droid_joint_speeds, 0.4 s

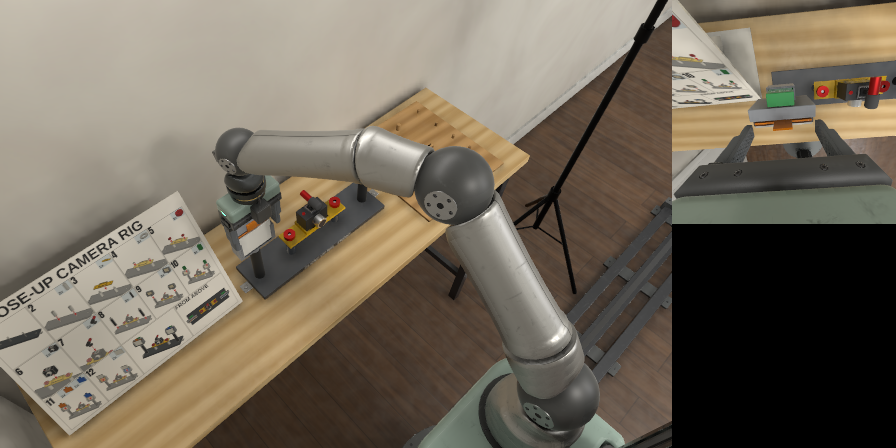R joints -3 37 17 78 -11 67 21, 620 146 219, 0 0 -100, 1 -100 0, 88. Torso joints 577. Base. Camera 88 425 1060, 42 -39 -82, -67 -74 1

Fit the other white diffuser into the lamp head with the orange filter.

[0.03, -0.35, 0.04, 0.22, 0.09, 0.13, 0.01, 0.04, 0.000, 0.000, 0.000, 0.000]
